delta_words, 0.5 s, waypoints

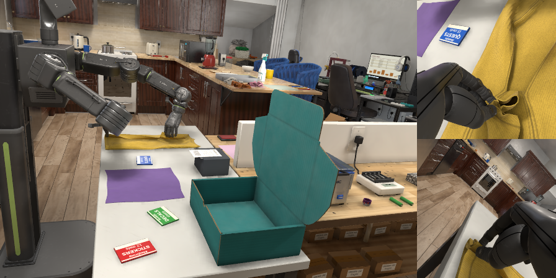R -443 494 1440, -11 91 39, -25 -41 88, 0, tips 12 34 103, 14 47 105, 5 38 53, -9 36 47, -18 35 43. L -151 474 1458, -9 95 30, 31 -26 92, 0, tips 13 -37 102, 18 -47 106, 4 -45 104, -11 -40 102, -24 -43 92. Base. Camera 1302, 3 31 95, 100 -9 0

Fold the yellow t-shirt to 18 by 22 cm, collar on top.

Rt503517492i503482492m500500500r500500500l501499500 L left 2 up 2 near 7 tipnear 4 ccw 2 tipright 2 open 9t500511502i499495500m500492501r500491499l500489500 B500500500
